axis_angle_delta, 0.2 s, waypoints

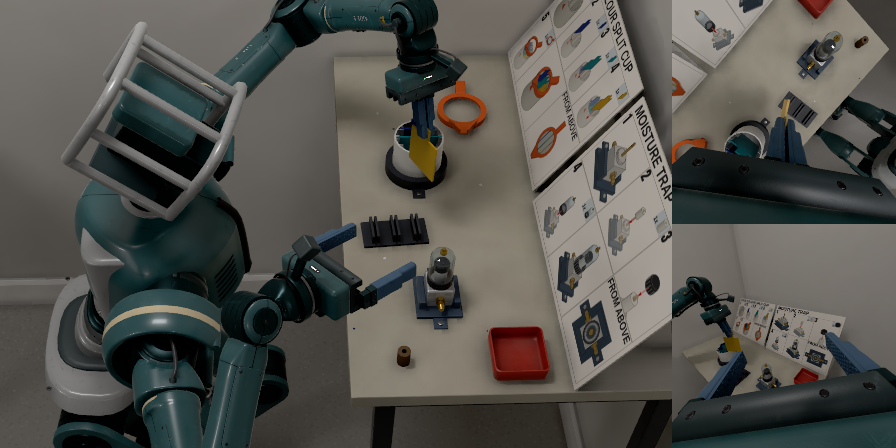R 352 -196 1219, 79 59 -12, 61 -77 20, 110. L 468 201 1070, 13 -27 -95, -88 -48 1, 2. Base. Camera 248 -1083 2274, 4 66 -75, 100 -4 1

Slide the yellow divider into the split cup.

right position: 0.0 0.0 0.0
left position: 0.2 1.6 0.0; rotation: 0.05 0.00 1.00 9.3; gripper: 0.0
base: 0.0 0.0 0.0
